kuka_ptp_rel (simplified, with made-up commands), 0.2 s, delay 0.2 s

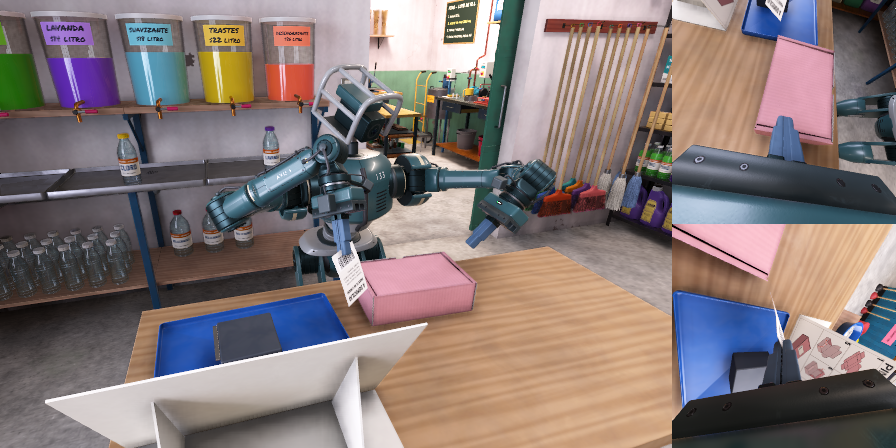R joints 99 39 -63 97 76 -106 109, 529 -194 1058, 49 -1 -87, 74 55 40, 0. L joints 102 45 -82 81 131 -83 -53, 505 138 1016, -5 -67 -74, -100 7 1, 0. Torso joints 254. Base. Camera 1210 -424 1429, -87 27 -40, 30 95 0

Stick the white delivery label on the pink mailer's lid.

R: PTP_REL {A1 5.94, A2 -6.90, A3 -7.56, A4 -3.74, A5 4.04, A6 -0.31, A7 11.45}
R: GRIP(0.0)
L: PTP_REL {A1 0.06, A2 -0.01, A3 0.02, A4 -0.07, A5 0.04, A6 -0.08, A7 0.00}
L: GRIP(0.1)
